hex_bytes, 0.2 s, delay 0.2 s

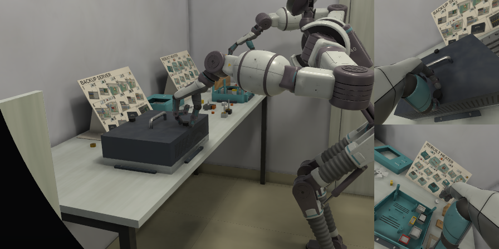R 338 311 2397, 0 100 0, -92 0 39, 119, tips 21 -28 143, 30 144 145, 6 145 145. L -17 407 1393, -5 100 1, 99 5 -14, 10, tips 10 -38 153, 34 -82 154, 9 -55 88. Base. Camera 1325, -1 29 96, 100 4 0

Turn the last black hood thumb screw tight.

800800800800800800000800800800800800800800800800800800800800800800FFF80B7937E78018757E7800800800800800800
